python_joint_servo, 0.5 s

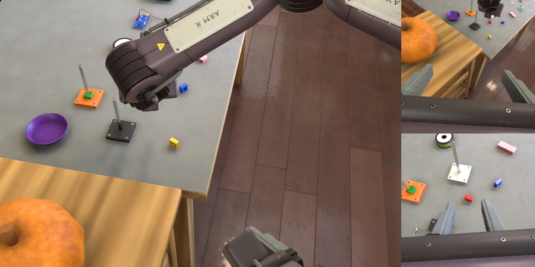R joints 102 36 -130 68 -82 -20 26, 586 -481 955, 9 -70 -71, -99 -13 0, 41. L joints 74 49 -50 127 -66 -4 -78, 461 4 1167, 39 -71 -59, -88 -47 -1, 110. Torso joints 744. Camera 465 203 1626, 1 -64 -77, -100 -1 0
right.servo_j([1.786, 0.623, -2.264, 1.186, -1.432, -0.344, 0.454])
right.gripper.move(0.041)
left.servo_j([1.291, 0.860, -0.865, 2.223, -1.160, -0.073, -1.367])
left.gripper.move(0.110)
torso.move(0.744)

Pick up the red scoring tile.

right.servo_j([1.772, 0.621, -2.264, 1.171, -1.419, -0.345, 0.446])
left.servo_j([1.290, 0.859, -0.866, 2.221, -1.159, -0.073, -1.369])
